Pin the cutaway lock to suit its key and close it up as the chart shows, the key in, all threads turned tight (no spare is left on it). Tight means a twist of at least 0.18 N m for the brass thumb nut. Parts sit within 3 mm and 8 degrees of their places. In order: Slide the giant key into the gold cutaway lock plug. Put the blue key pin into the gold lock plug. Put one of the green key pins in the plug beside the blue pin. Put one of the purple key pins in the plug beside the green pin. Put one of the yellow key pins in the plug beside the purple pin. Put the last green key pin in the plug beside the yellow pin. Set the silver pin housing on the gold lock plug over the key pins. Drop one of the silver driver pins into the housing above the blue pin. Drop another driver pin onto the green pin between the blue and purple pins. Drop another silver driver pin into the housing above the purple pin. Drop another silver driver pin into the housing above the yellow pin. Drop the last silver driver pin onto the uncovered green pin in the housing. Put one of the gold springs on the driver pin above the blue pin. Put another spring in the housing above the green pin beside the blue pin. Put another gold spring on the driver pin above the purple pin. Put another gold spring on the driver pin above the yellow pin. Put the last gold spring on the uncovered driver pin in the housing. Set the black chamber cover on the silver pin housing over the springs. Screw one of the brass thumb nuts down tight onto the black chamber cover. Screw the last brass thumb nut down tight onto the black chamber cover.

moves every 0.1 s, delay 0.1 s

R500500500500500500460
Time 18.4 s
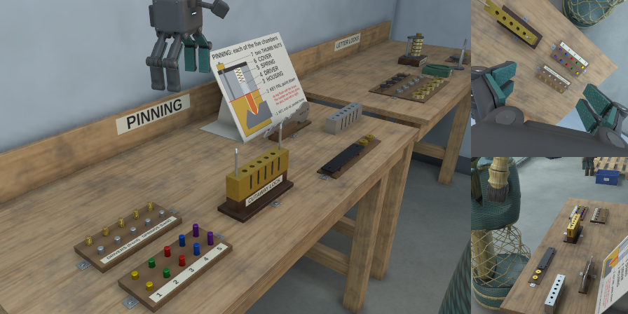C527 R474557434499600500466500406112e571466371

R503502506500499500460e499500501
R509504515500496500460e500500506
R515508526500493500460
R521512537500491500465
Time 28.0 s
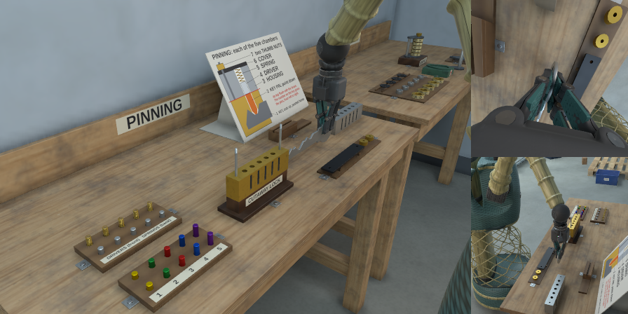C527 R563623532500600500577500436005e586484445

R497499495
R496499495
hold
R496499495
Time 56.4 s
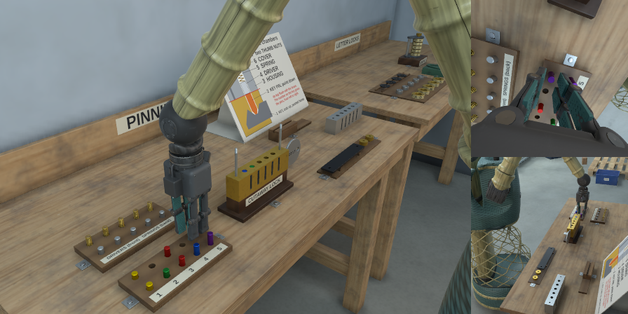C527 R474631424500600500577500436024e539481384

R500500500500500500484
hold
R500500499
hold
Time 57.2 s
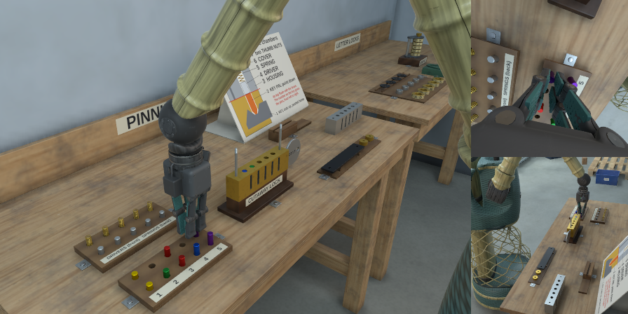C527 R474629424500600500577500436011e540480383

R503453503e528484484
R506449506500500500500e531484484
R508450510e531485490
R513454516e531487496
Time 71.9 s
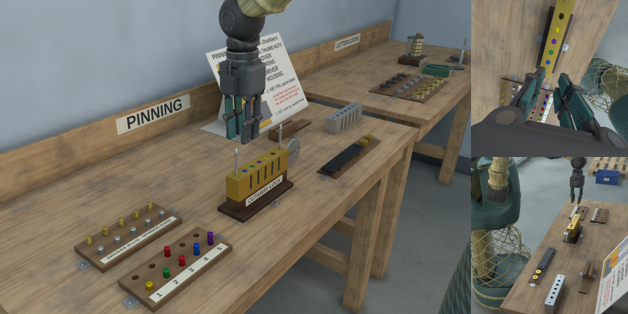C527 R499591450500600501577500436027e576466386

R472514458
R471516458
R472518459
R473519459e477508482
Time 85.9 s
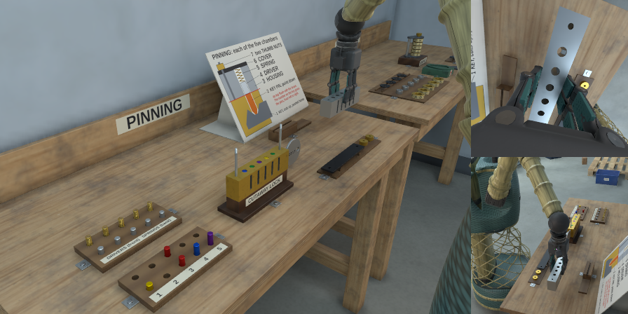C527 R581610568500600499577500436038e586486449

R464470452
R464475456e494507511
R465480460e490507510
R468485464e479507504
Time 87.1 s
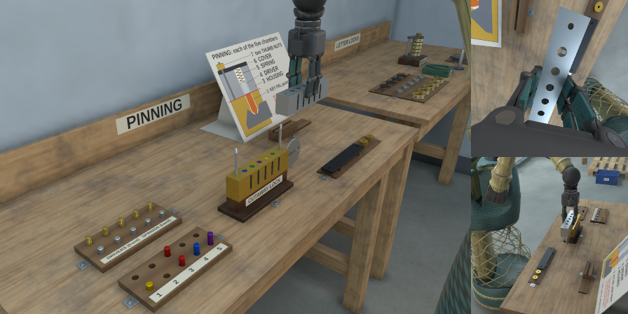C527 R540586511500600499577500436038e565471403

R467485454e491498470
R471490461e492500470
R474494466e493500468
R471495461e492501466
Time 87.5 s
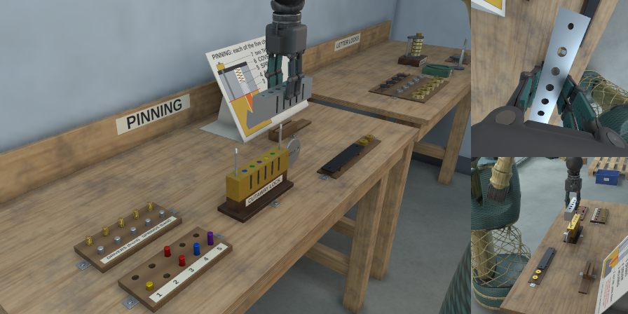C527 R525580488500600501577500436038e560470385

R469494455e491503465
R473502460
R480512472e497502488
R491517488e500500501
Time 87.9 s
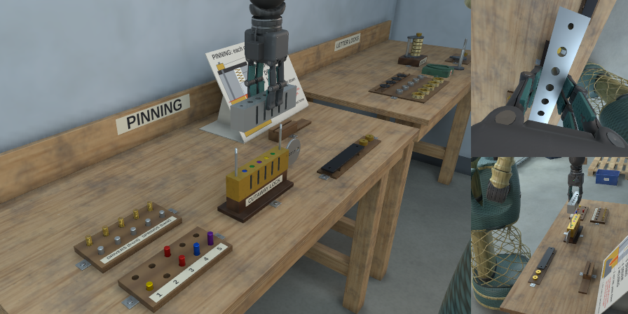C527 R513580471500600501577500436038e557471371

R499514497e500500507
R501506499e500500505
R500499499e500500501
hold
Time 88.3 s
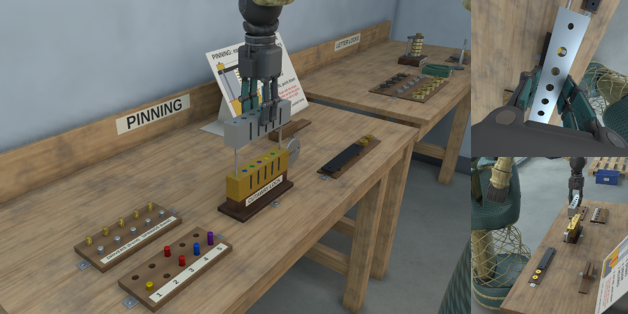C527 R510587468500600500577500436038e556472372

hold
R501497500
hold
hold
hold
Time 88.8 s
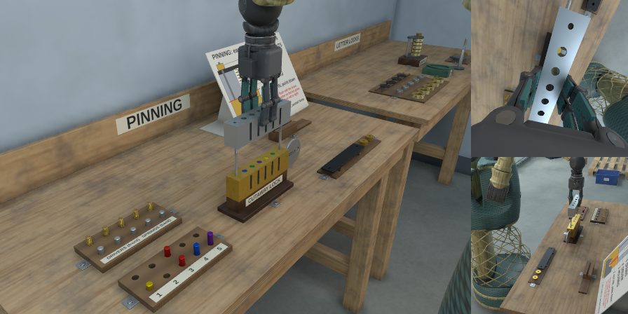C527 R510587468500600500577500436038e556472372

R501497499
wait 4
R501498500
R501500501
R501502500
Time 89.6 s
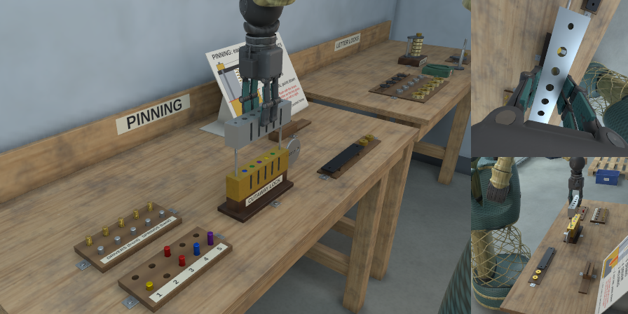C527 R511587468500600500577500436038e556471372

R500503499
R500502499
R500502499
R501502499
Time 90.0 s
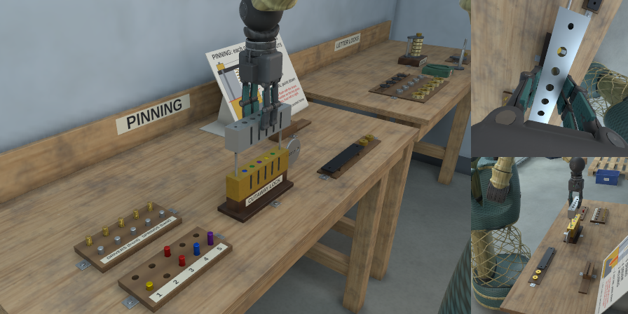C527 R511589468500600500577500436038e556472373

R501502499
R500502499
R500502499
R500502499
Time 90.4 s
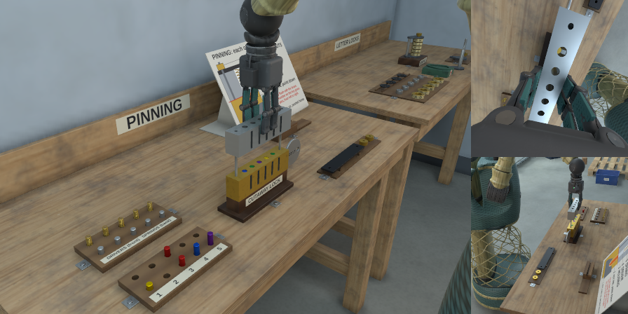C527 R511592468500600500577500436038e555472375

R500501499
R500501500
R500502500
R500502499
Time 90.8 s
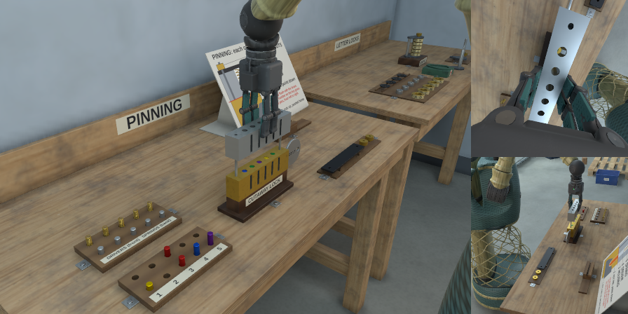C527 R511594468500600500577500436038e554472376

R501502499
R501502499
R500502499
R500502500
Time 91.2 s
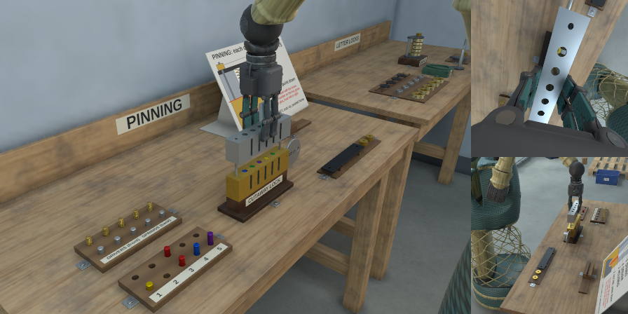C527 R511596468500600500577500436038e554472377

R500502499e494503499
R501502499e494503499
R501502499e497502501
R501502499e499501502
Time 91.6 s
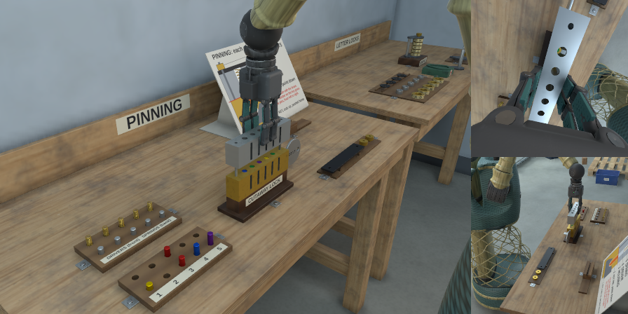C527 R511599468500600500577500436038e552473377

R500502499e499501502
R500502499e499501502
R500502500e499501502
R500502500e499501502
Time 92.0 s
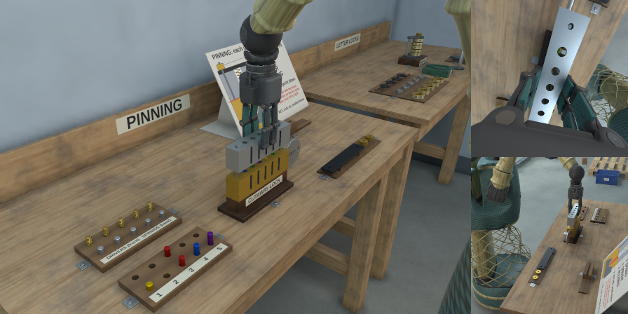C527 R511601468500600500577500436038e551474378

R500502499e499501502
R501502499e498501502
R501502499e498501502
R500502499e498501502
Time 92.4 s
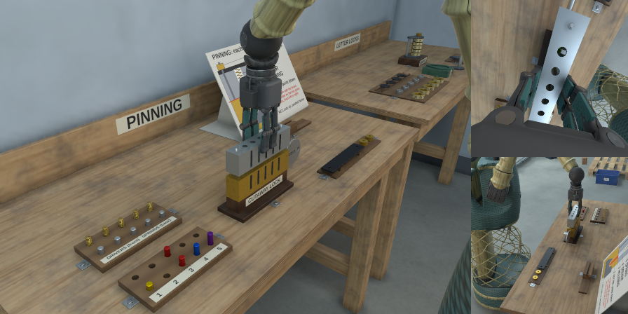C527 R511604468500600500577500436038e551474380

R500502499e499501502
R500502500e499501502
Re499501501
R501498499
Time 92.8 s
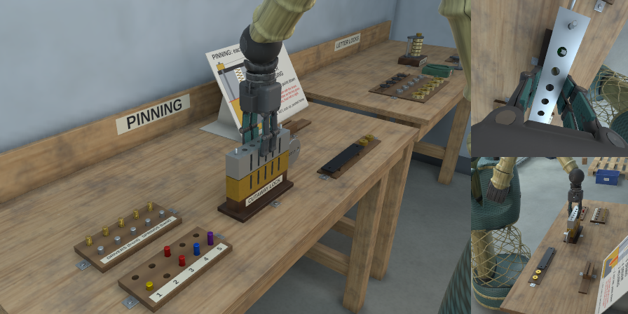C527 R511606468500600500577500436038e550474381

hold
hold
hold
R500500500500500500512
hold
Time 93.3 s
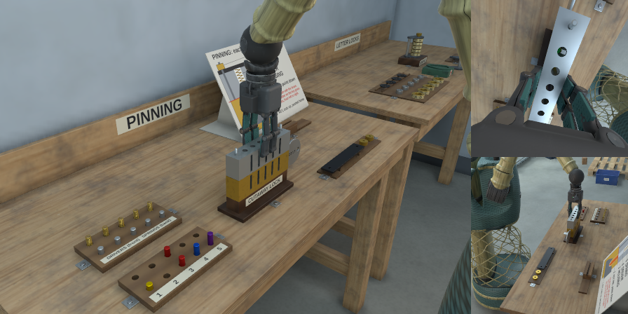C527 R511606468500600500577500436038e550474381

R500499499
hold
R500494499
R500484499
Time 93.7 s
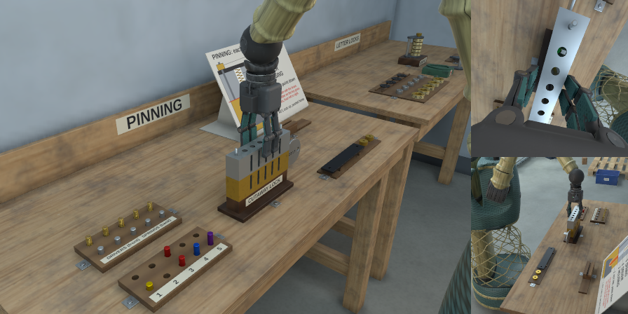C527 R511606468500600500577500436050e550474381

R499471498500500500477
R496460497e510496478
R487463492e504499475
R476477483e496502478
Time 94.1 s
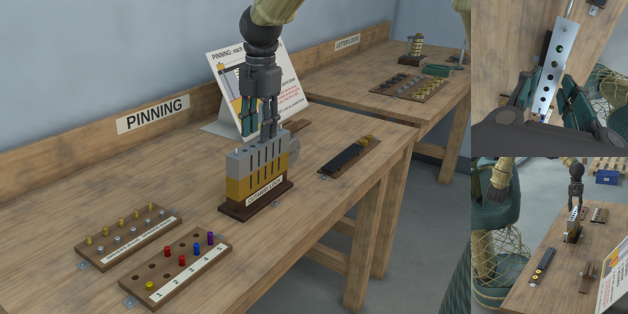C527 R510594468500600500577500436030e554473375

R466493478
R461506475
R459513472e490505496
R459515472500500500500e493504500
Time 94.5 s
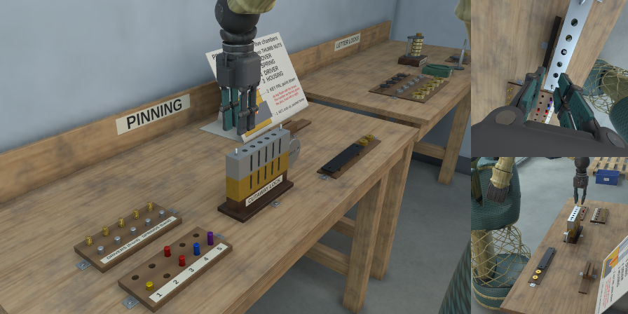C527 R497589458500600500577500436027e550475366

R460514473e495503506
R458515472e492504505
R458514472e491503508
R458514471e489505507
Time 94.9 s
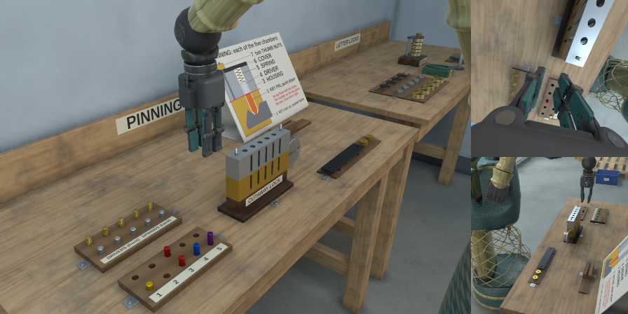C527 R479596446501600500577500436027e546477367

R459514472e489506510
R460516472e489506515
R459516473e486508514
R459516473e483510513
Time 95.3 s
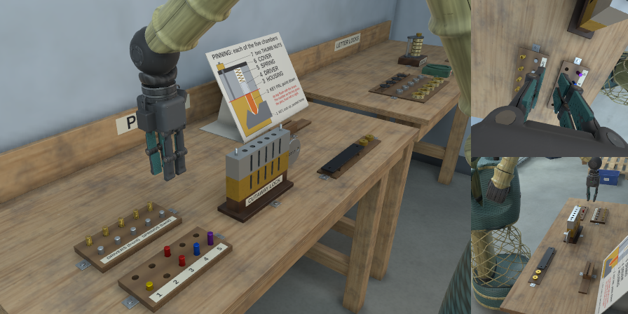C527 R461602433501600500577500436027e540480371

R459518472e480513511
R460520473e479514512
R461523474e477517511
R463525475e474520507
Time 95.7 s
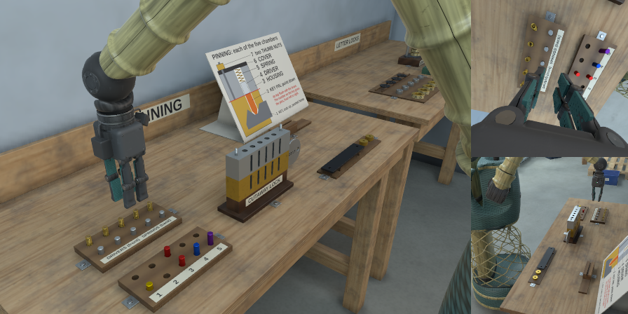C527 R443610421501600500577500436027e531485375

R468528478e476520511
R477531484e479518512
R486528491e483515507
R494521497e489510504
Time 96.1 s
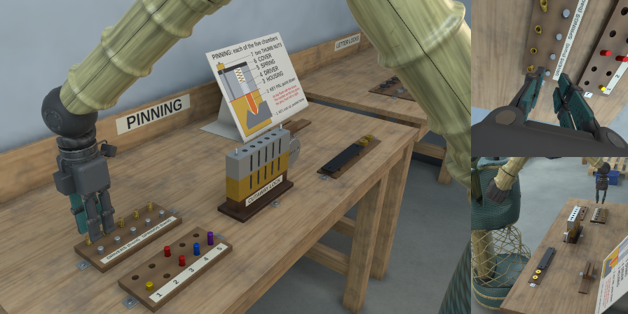C527 R429622411501600500577500436027e520494378

R499512499e495505503
R501505500
hold
hold
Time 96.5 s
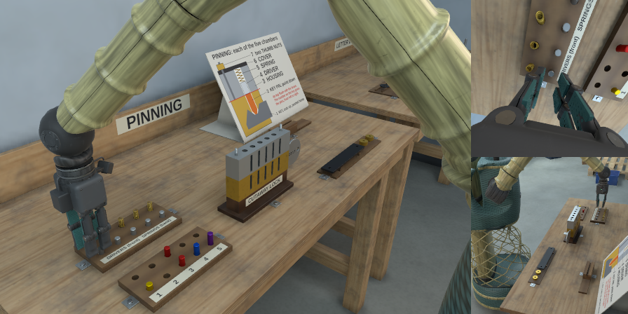C527 R427628410500600500577500436027e517497379

hold
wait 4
R500504501500500500497
R500509501
R501511501
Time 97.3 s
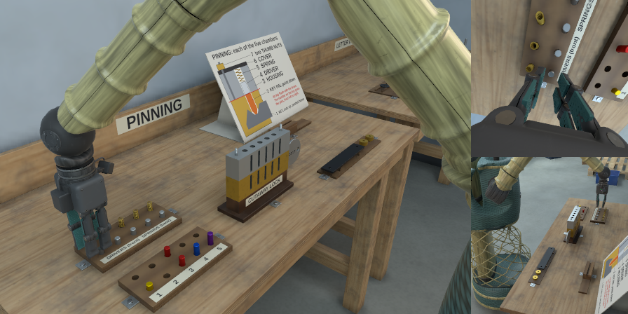C527 R427629410500600500577500436027e517497380

R501509500
R500506500
R500504500
hold
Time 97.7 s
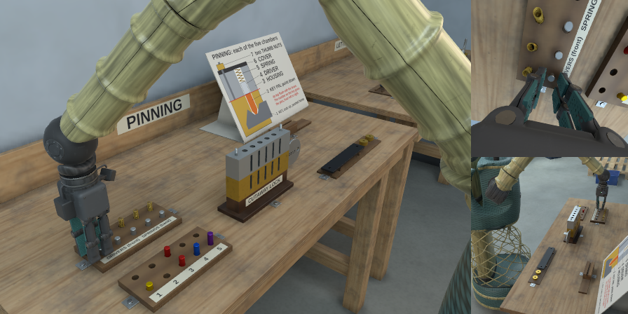C527 R427633411500600500577500436024e515499381

hold
R500500499500500500484
hold
hold
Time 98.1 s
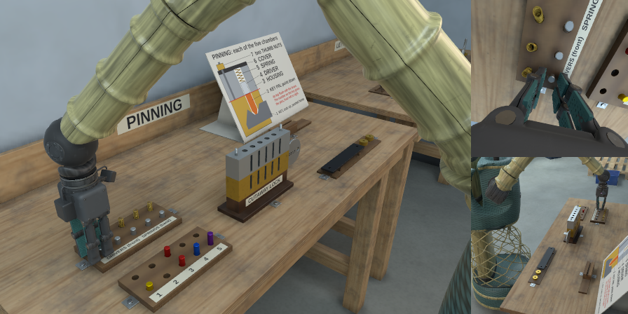C527 R427634411500600500577500436023e515499381

hold
R500498500
R500488500500500500497
R500476500500500500497
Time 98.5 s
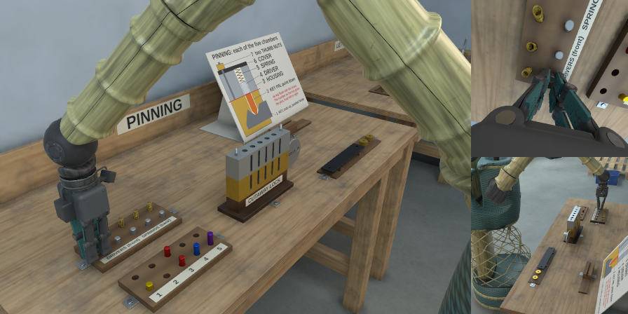C527 R427634411500600500577500436011e515499381

R502464501500500500504
R505459503
R517462510e524479497
R530468518e529477500
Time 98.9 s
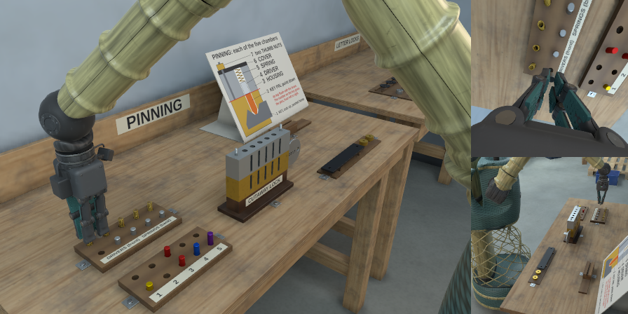C527 R428619411500600500577500436011e522493380

R538472523e533476507
R542476524e534477510
R543480525
R543481525
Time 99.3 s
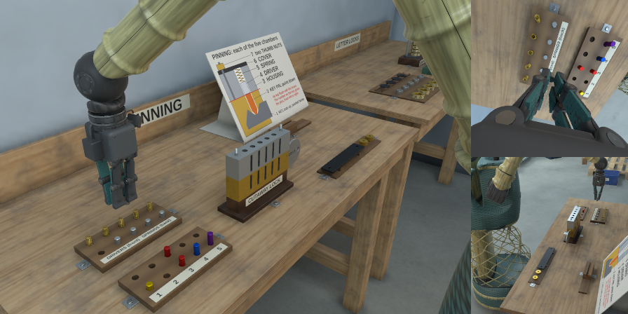C527 R444607421499600500577500436011e536482382

R544481526
R545482528
R545483527
R544483527e533487504
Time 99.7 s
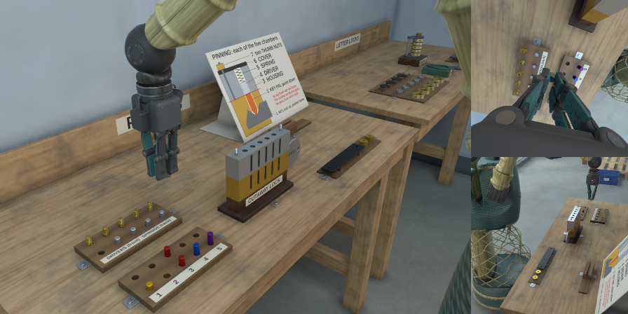C527 R463599433499600500577500436011e552474388

R544483526e533488503
R544484526
R545486527
R544490527
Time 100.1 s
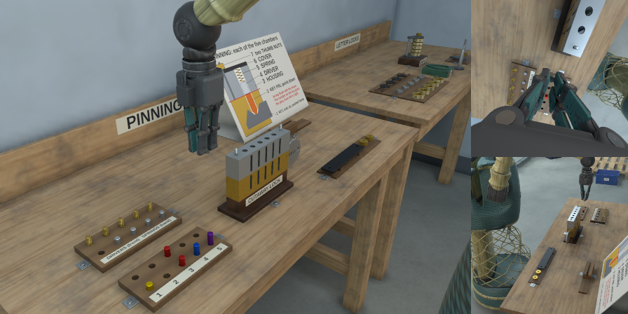C527 R483592444499600500577500436011e569468392

R537500522
R527509516
R514514509501500499500
R505515503
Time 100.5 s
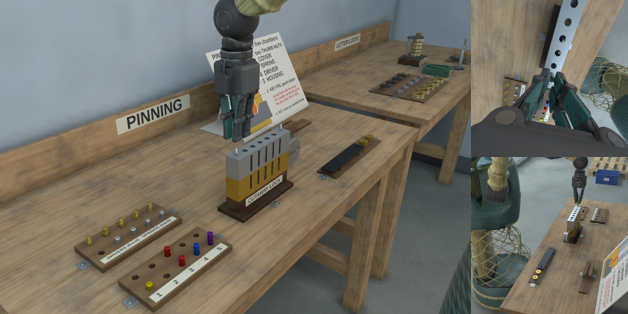C527 R499591454499600499577500436011e580466397

R500509500
hold
hold
hold
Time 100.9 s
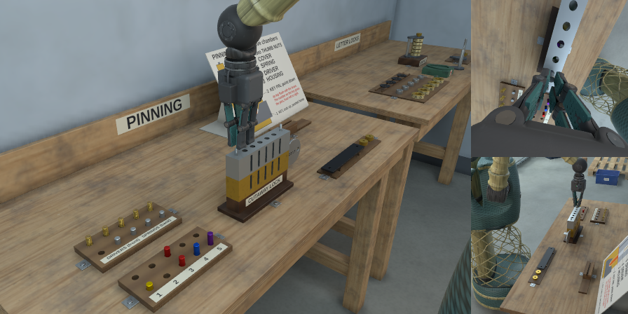C527 R500596455500600500577500436011e578467399

hold
hold
R499500499
hold
R499500499
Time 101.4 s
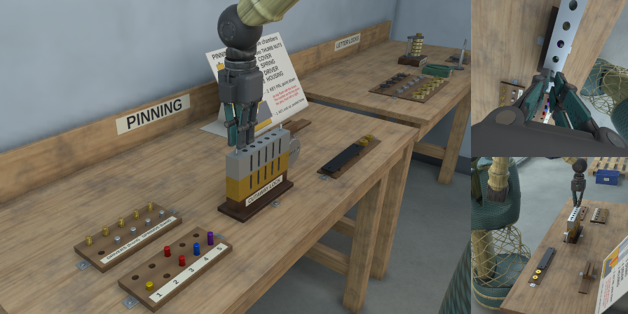C527 R500595455500600500577500436011e578467399

hold
R501500500
hold
R502501501
R502503501
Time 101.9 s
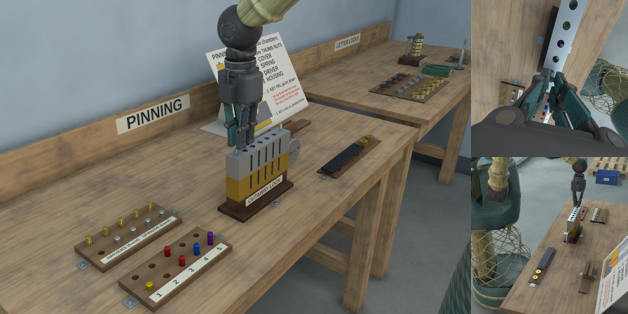C527 R500596455500600500577500436011e578467399

R501504500
R500504499
R499504499
R500504500
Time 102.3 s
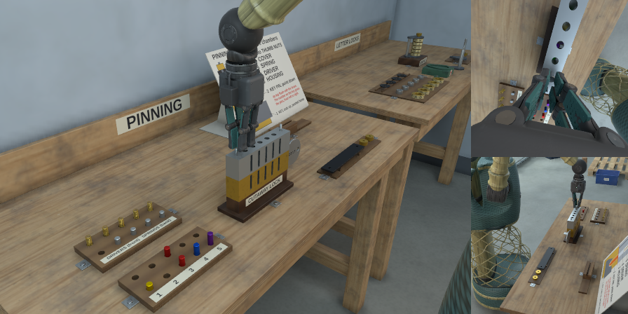C527 R500597455500600500577500436011e578467399

R500505500e495501498
R500504499e495501498
R500504499
R500503500
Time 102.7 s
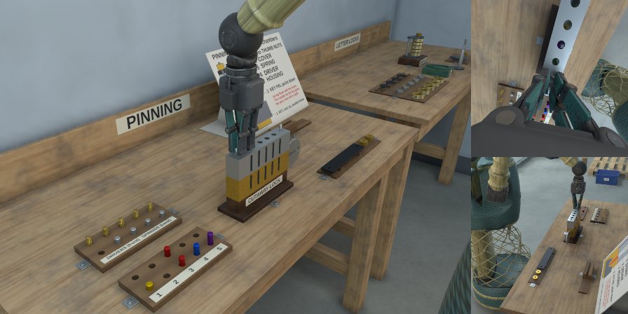C527 R500599455500600500577500436011e576467399

hold
hold
hold
R500500499500500500510
R500500500500500500509
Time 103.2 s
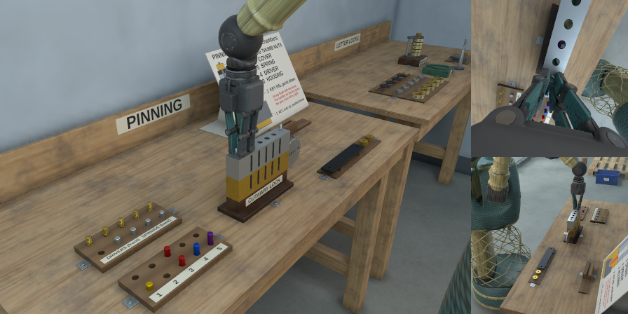C527 R500600455500600500577500436011e576467400

hold
hold
R500493499
R500482499
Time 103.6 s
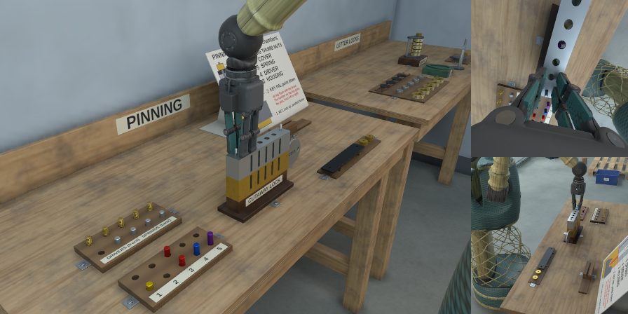C527 R500600456500600500577500436020e576467400

R498476498
R493476495
R481486490500500500507e491500487
R467501482
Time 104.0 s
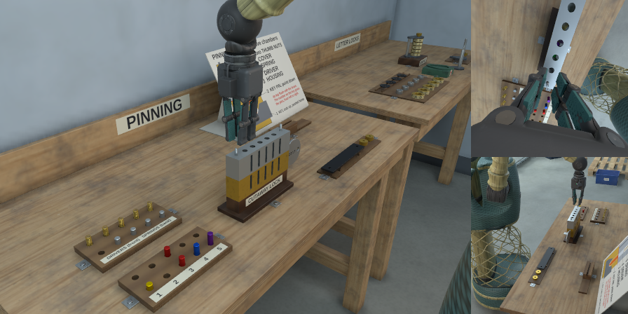C527 R499591455500600500577500436020e580466397

R457513477
R455519476
R457521476
R457523476
